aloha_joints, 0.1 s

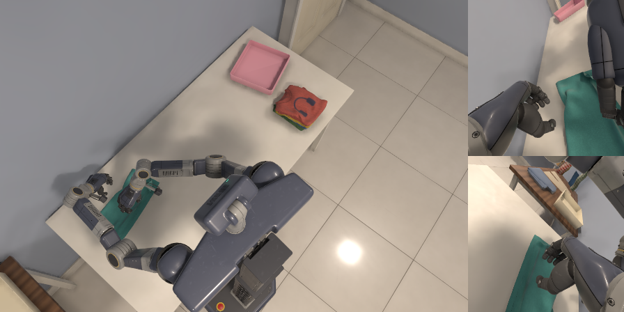R joints -12 55 -49 54 66 -67 -54, 486 182 124, 9 5 -100, -15 99 3, 37, tips 15 21 124, 21 73 125, 4 73 125, -13 73 122, -27 76 109. L joints 27 58 -39 42 69 -78 -62, 633 218 126, -5 -7 -100, -53 85 -3, 35, tips 15 -22 124, 21 -72 125, 4 -72 125, -12 -72 121, -28 -73 109. Torso joints 626. Base. Camera -148 217 1747, 28 -30 -91, -70 -72 2
[0.478, 1.018, -0.682, 0.738, 1.200, -1.354, -1.078, 0.36, 0.015, -0.022, 0.124, 0.021, -0.072, 0.125, 0.004, -0.072, 0.125, -0.012, -0.072, 0.121, -0.028, -0.073, 0.109, -0.210, 0.958, -0.857, 0.950, 1.144, -1.166, -0.950, 0.39, 0.015, 0.021, 0.124, 0.021, 0.073, 0.125, 0.004, 0.073, 0.125, -0.013, 0.073, 0.122, -0.027, 0.076, 0.109, 0.626, 0.000, 0.000, 0.000]

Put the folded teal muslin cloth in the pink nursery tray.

[0.475, 1.019, -0.682, 0.730, 1.201, -1.350, -1.083, 0.36, 0.015, -0.022, 0.124, 0.021, -0.072, 0.125, 0.004, -0.072, 0.125, -0.012, -0.072, 0.121, -0.028, -0.074, 0.109, -0.213, 0.958, -0.856, 0.944, 1.144, -1.162, -0.954, 0.39, 0.015, 0.021, 0.124, 0.021, 0.073, 0.125, 0.004, 0.073, 0.125, -0.013, 0.073, 0.122, -0.027, 0.076, 0.109, 0.626, 0.000, 0.000, 0.000]
